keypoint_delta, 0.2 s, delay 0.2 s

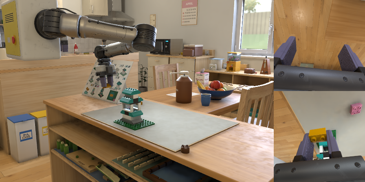R -161 241 1374, 10 99 -13, 77 1 64, 30. L -548 80 1933, 0 100 0, 62 0 -78, 94. Base. Camera 413, 0 20 98, 100 1 0

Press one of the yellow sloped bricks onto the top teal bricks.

R584469439500501521480501506 L500500500500500500500500500
